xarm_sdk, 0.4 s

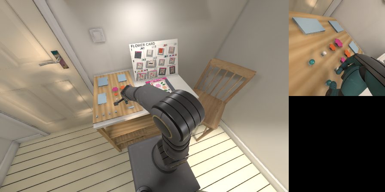R 449 133 33, 1 0 -100, 100 9 1, 11, tips 14 23 91, 14 56 92, 5 37 62. Base. Head -18 50. Camera 13 135 578, 61 -20 -77, -31 -95 0
arm.set_servo_cartesian([448.9, 133.5, 33.4, 179.4, 0.2, 95.3])
arm.set_gripper_position(119)
arm.move_thumb(14.4, 22.5, 90.5)
arm.move_index(14.3, 56.3, 91.9)
arm.move_middle(5.2, 36.5, 62.0)
base.move(0.0, 0.0, 0.0)
head.move(-17.9, 50.0)

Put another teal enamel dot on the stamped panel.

arm.set_servo_cartesian([449.0, 131.7, 13.1, 177.8, 0.1, 95.3])
arm.move_thumb(14.3, 22.6, 90.5)
arm.move_index(14.2, 56.2, 91.9)
arm.move_middle(5.2, 36.5, 62.1)
head.move(-17.8, 50.0)
